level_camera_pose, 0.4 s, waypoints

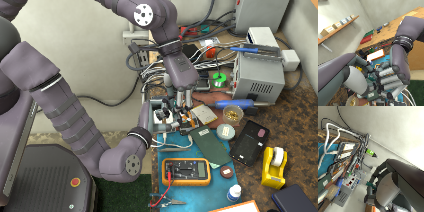R 61 620 480, 88 17 45, -46 0 89, 0, tips 17 30 121, 17 51 123, 7 36 68, -9 34 59, -22 35 53. L 49 590 478, 0 99 -13, -53 10 84, 4, tips 15 -33 139, 24 -49 140, 7 -54 141, -9 -29 61, -22 -33 54. Camera 1549, 1 78 63, 100 -1 0
R515655370588517545454500589000t500500500i500500500m500500500r500500500l500500500 L512648369500599487447510584004t500500500i500500500m500500500r500500500l500500500

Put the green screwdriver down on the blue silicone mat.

Rt500504499i501495497m500502498r500502499l499501499 L512648369500599487447510584037t500516500i500480500m500484499r500499505l500502506
